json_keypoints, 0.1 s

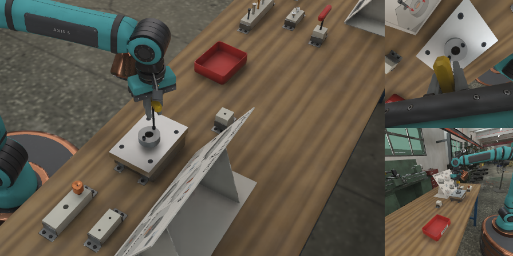R 457 363 152, 0 0 -100, -16 -99 0, 17. Camera 1228 -81 1041, -55 41 -73, 58 82 2
{"arm": {"points": [456.9, 363.5, 271.8, 459.9, 381.7, 151.8, 453.8, 344.8, 151.9]}}

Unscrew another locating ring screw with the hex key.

{"arm": {"points": [456.2, 366.2, 270.5, 452.1, 375.3, 150.4, 459.6, 355.8, 150.5]}}
